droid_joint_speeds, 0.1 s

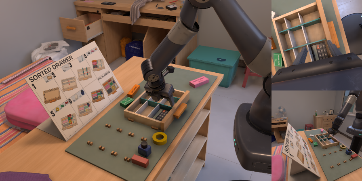R joints 5 49 95 -35 48 129, 459 -132 81, -13 -42 -90, -96 30 0, 66. Torso joints 512. Base. Camera 284 801 741, 26 -81 -53, -96 -26 -7

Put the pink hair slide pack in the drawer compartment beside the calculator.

[0.44, -0.16, 0.10, 0.22, -0.19, -0.33, 0.47, -0.001, 0.000, 0.000, 0.00]
